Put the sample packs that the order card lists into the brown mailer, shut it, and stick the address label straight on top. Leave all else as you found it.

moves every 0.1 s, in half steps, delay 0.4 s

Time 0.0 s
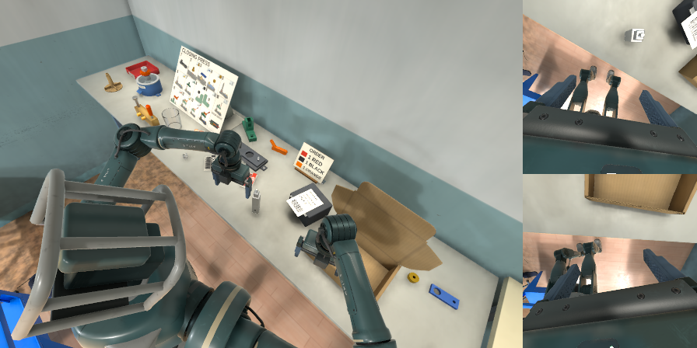C550 R550667310501600500589500455110e554624236 L484665371500600500589500455110e411622385

hold
R500494500 L500494500
R500482500e500482500 L500482500e500482500
R500466500e500466500 L500466500e500464500
R500454500e500454500 L500452500e501456498
R500448500e498452501 L500448500e501454498
R500452500e498454499 L501452498e501456498
R500460500e500460500 L500460500e500460500
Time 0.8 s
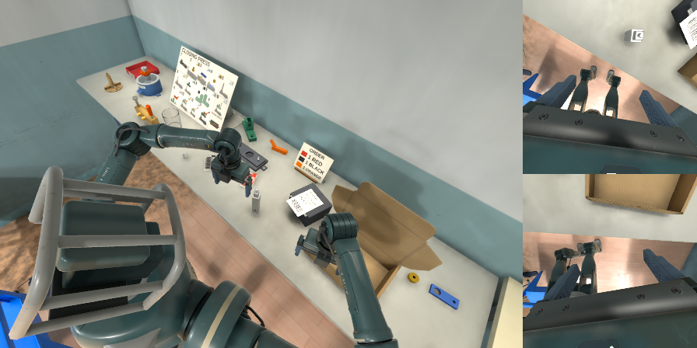C550 R550664310500600500589500455110e554623236 L484662371500600500589500455110e411621385

R500462500e500462500 L500464500e500462500
R500462500e500462500 L500464500e500462500
R500472500e502468499 L500472500e499466502
R500488500e504482499 L500486500e499478504
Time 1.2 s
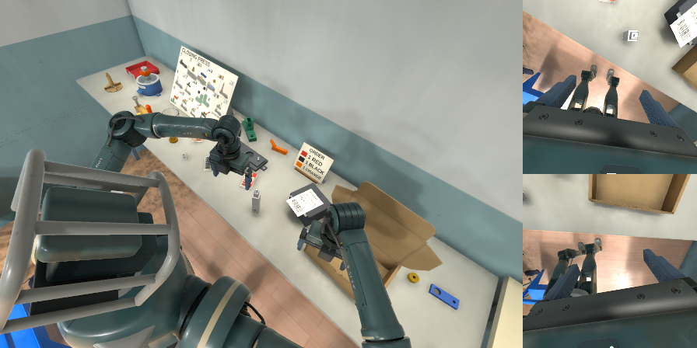C550 R550654310501600500589500455110e554612236 L484652371500600500589500455110e411611385

hold
hold
hold
hold
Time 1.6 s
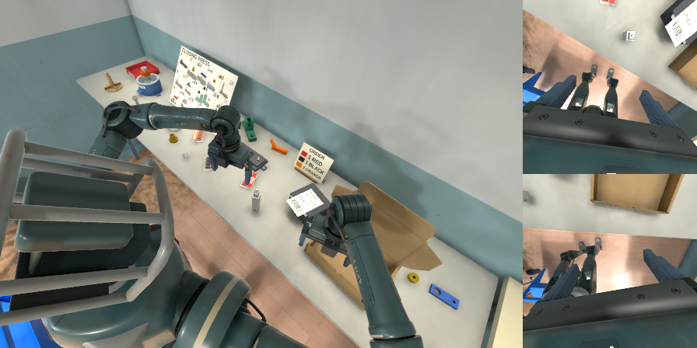C550 R550647310501600500589500455110e554605236 L484645371500600500589500455110e411603385

hold
L501500498498498499500
L502502494496496499500
L503504488490492497500
L507504483485486494500e493504504
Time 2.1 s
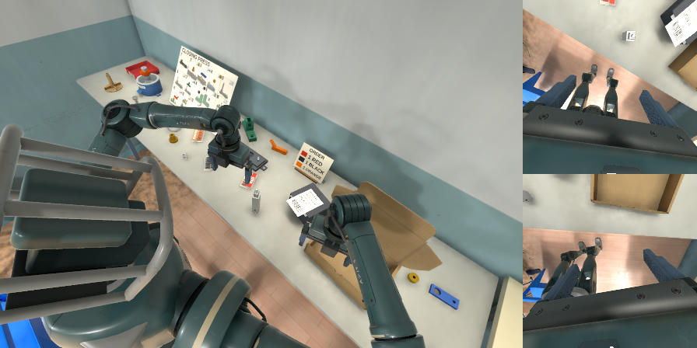C550 R550647310501600500589500455110e555604236 L484645371500600500589500455110e411602385

L508506477481480493500e491500504
L510504472475474493500e490506506
L512502464469468494500e487512509
L515500460462464494500e485512510
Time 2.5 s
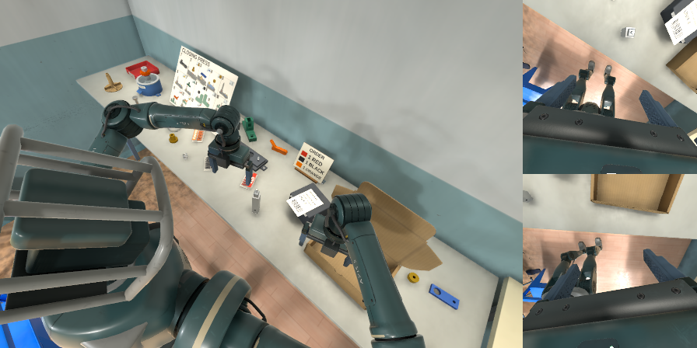C550 R550647310501600500589500455110e555604236 L485646369502600495591496459110e411603386

L518494457457458497500e483512510
L520488456451452499500e480514511
L524480455444446502500e478518513
L527470460439442504500e476518512
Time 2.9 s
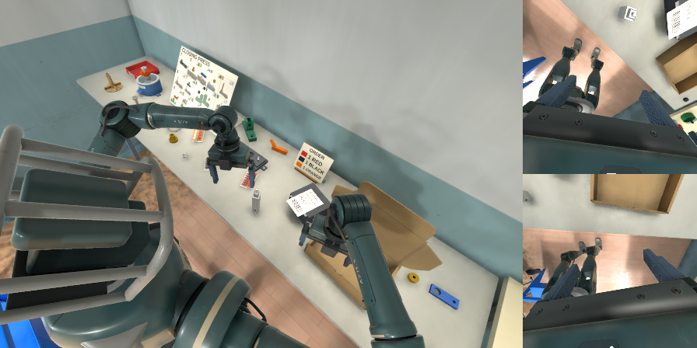C550 R550647310501600500589500455110e554604236 L487646362510597476597486481110e409604387

L530460466433438511500e474520512
L533450476425434517500e472522513
L538444489418432522500e470522513
L540438506410430528500e468522512
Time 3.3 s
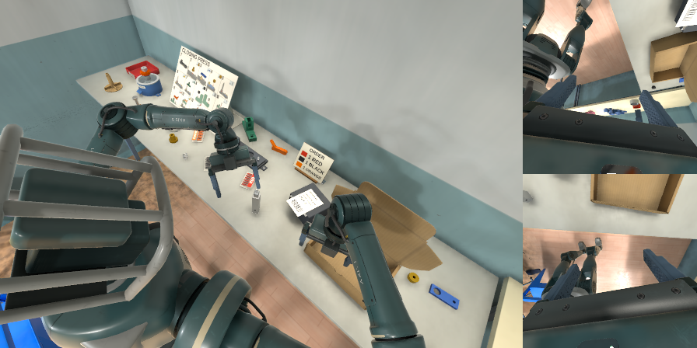C550 R550647310501600500589500455110e555604236 L492643352524582448596487524110e405607389

L542434528403430532500e466526512
L545434557393428536500e462526511
L545442588386426538500e458526510
L538454622383426537500e454528509
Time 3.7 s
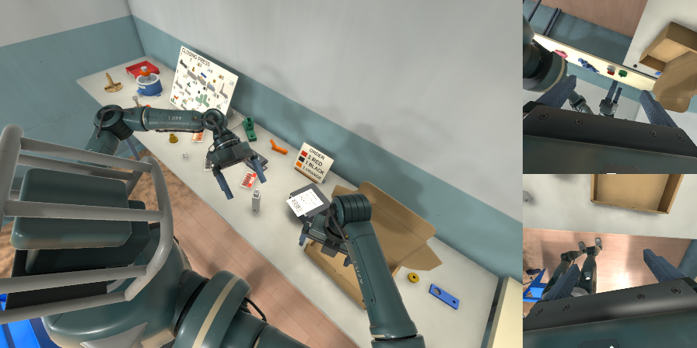C550 R550647310501600500589500455110e555604236 L499634348544554429576519562110e399611392

L527474648384426531500e455526507
L512498667387424528500e453524504
L492522678390424527500
L471548679390426525500
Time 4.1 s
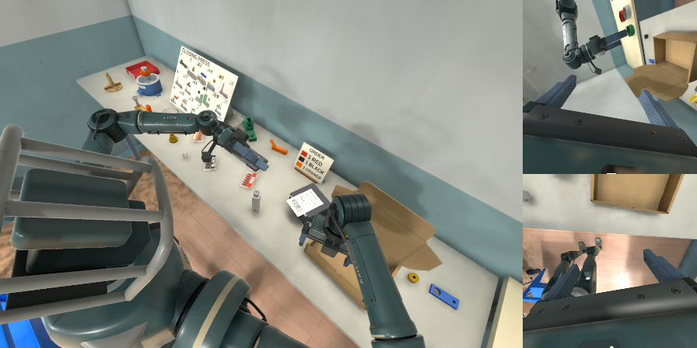C550 R550647310500600500589500455110e555604236 L509618363579509439522588542110e391616394

L448574672389426520500
L426600661390424518500
L407618641390424516500e456520495
L389632613395422516500e458514493
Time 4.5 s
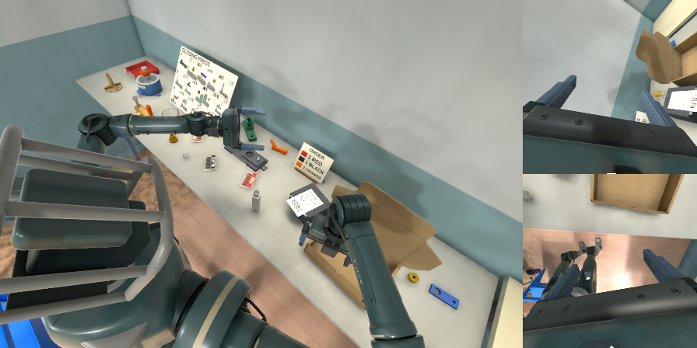C550 R550647310500600500589500455110e554604236 L510620400600497491499593463110e382621395

L376640587399422515500e456518493
L365640557405422514500e457518489
L356634534415424517500
L352618519424428521500
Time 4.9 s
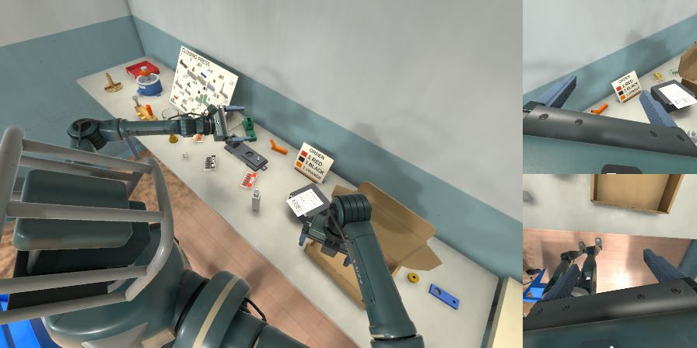C550 R550647310501600500589500455110e554604236 L493643432589524538528537412110e371625394

L352588512438434523500
L350566510450442524500e460514485
L354544511458454524500e459516483
Re502500501 L357526510464462526500e463514482
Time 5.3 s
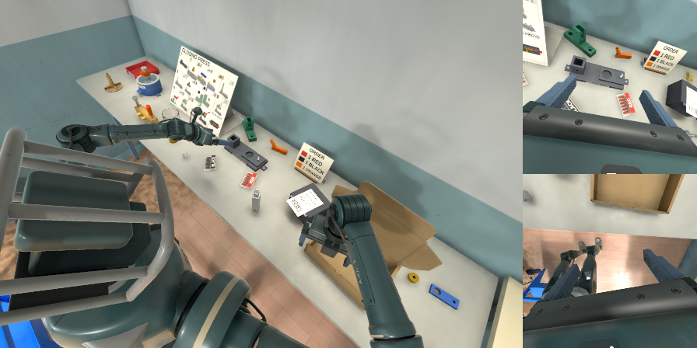C550 R550647310500600500589500455110e554605236 L463672443557565551574486434110e362630391

L364512505469470523500e467512483
L374504500470476521500e468514481
L386500493473482518500e470510482
L400496488474486514500e474508483
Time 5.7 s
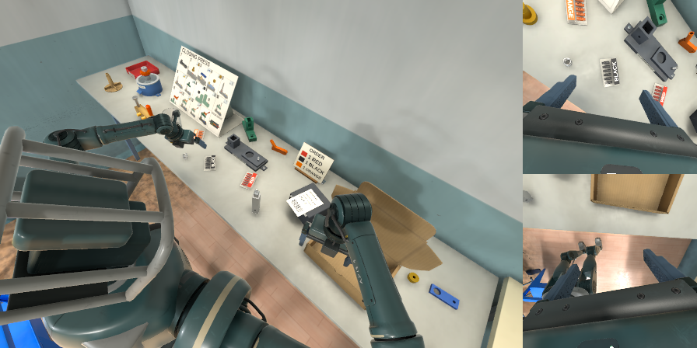C550 R550647310501600500589500455110e554604236 L431686445525589538596484476110e353632388

L413494485477488510500
L426492482480490507500
L439492482482494506500
L452492485484496504500e488506491
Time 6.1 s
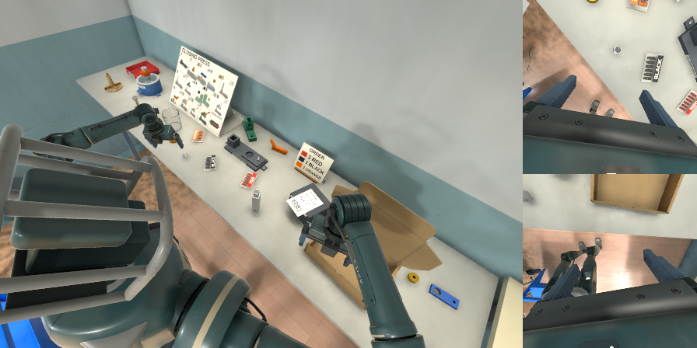C550 R550647310500600500589500455110e555604236 L405687444507598520600494495110e345635384

L466494489489496503500
L478498490491496502500
L487498494
hold
